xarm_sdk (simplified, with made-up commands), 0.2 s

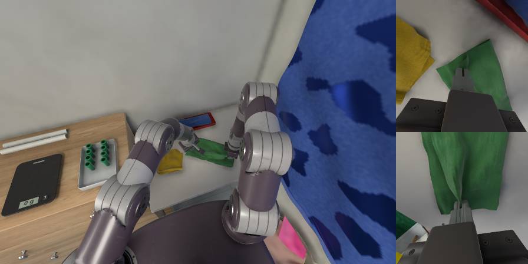R 373 -346 34, 6 -3 -100, 85 -53 6, 3. L 496 -166 38, 23 -19 -95, 24 -94 24, 2. Base. Head -20 52. Camera 13 -28 823, 58 -21 -79, -34 -94 0
right.set_servo_cartesian([372.8, -346.2, 34.3, 176.4, -0.5, 57.9])
right.set_gripper_position(23)
left.set_servo_cartesian([495.8, -166.4, 38.1, 165.7, -10.0, 17.1])
left.set_gripper_position(18)
base.move(0.0, 0.0, 0.0)
head.move(-20.0, 52.0)

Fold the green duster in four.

right.set_servo_cartesian([366.3, -341.1, 28.6, 177.0, -0.4, 57.9])
right.set_gripper_position(19)
left.set_servo_cartesian([488.5, -161.1, 31.5, 166.8, -9.4, 16.9])
left.set_gripper_position(0)
